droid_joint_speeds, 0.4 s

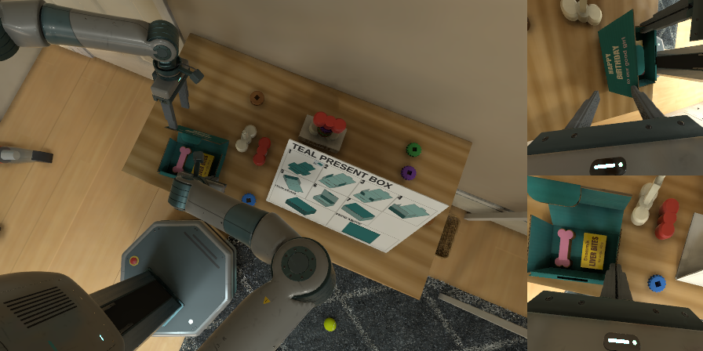R joints 85 5 -119 109 -123 63 -90, 485 80 48, 23 11 -97, 44 -90 0, 2. L joints 86 45 -106 89 107 -80 -23, 555 283 126, -32 -16 -93, -84 -41 36, 75. Torso joints 769. Base. Camera 512 -131 1009, 10 11 -99, 69 -72 -1

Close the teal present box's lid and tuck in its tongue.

[0.00, 0.00, 0.00, 0.00, 0.00, 0.00, 0.00, 1.00, -0.37, -0.23, 0.06, -0.64, 0.40, -0.28, -0.48, 0.17, 0.000, 0.000, 0.000, 0.000]
